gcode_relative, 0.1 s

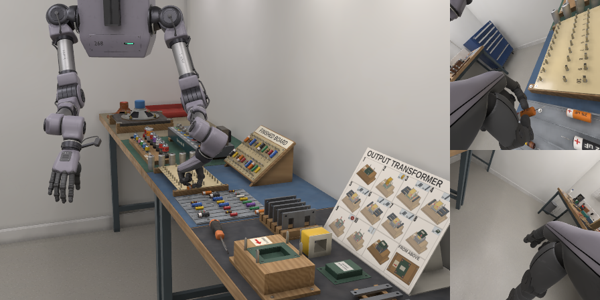R 621 -38 901, 0 -1 -100, 100 0 0, 96, tips 15 -12 123, 26 105 124, 5 106 125, -16 106 122, -40 102 103. L 422 329 853, -1 0 -100, 37 93 0, 2, tips 15 -34 108, 22 -57 110, 5 -44 65, -12 -41 57, -27 -38 53. Base. Camera 2290 503 1516, -96 -3 -27, -3 100 1

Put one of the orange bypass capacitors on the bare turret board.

T2 G91 G1 X-8.1 Y-0.5 Z1.1 A-0.1 B0.4 C3.1 S0.0
T2 M100 (little) -0.1 -0.9 -0.9
